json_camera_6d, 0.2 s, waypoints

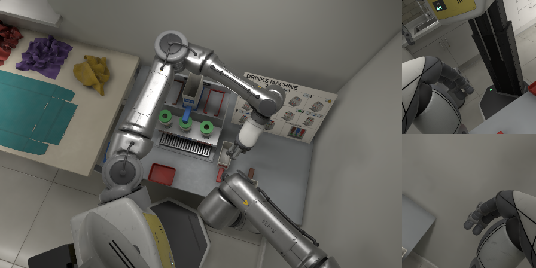R 149 257 800, 0 33 94, 97 23 -9, 66, tips 12 9 134, 26 92 136, 7 92 135, -11 43 71. L 128 36 957, -20 32 93, 41 -83 37, 71, tips 11 -7 134, 26 -95 136, 7 -95 136, -11 -43 71. Base. Camera 1271, 0 -33 -94
{"right": {"position": [0.149, 0.257, 0.800], "rotation": [0.250, -0.913, 0.321, 0.968, 0.235, -0.086], "gripper": 0.066, "thumb": [0.012, 0.009, 0.134], "index": [0.026, 0.092, 0.136], "middle": [0.007, 0.092, 0.135], "ring": [-0.011, 0.043, 0.071]}, "left": {"position": [0.128, 0.036, 0.957], "rotation": [-0.893, -0.449, -0.032, 0.405, -0.834, 0.375], "gripper": 0.071, "thumb": [0.011, -0.007, 0.134], "index": [0.026, -0.095, 0.136], "middle": [0.007, -0.095, 0.136], "ring": [-0.011, -0.043, 0.071]}, "base": [0.000, 0.000, 0.000]}

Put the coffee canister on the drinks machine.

{"right": {"position": [0.149, 0.257, 0.800], "rotation": [0.250, -0.914, 0.320, 0.968, 0.235, -0.085], "gripper": 0.066, "thumb": [0.012, 0.009, 0.134], "index": [0.026, 0.091, 0.136], "middle": [0.007, 0.092, 0.135], "ring": [-0.011, 0.043, 0.071]}, "left": {"position": [0.140, 0.057, 0.964], "rotation": [-0.809, -0.588, 0.000, 0.549, -0.755, 0.358], "gripper": 0.071, "thumb": [0.011, -0.008, 0.134], "index": [0.026, -0.096, 0.136], "middle": [0.007, -0.095, 0.136], "ring": [-0.011, -0.043, 0.071]}, "base": [0.000, 0.000, 0.000]}
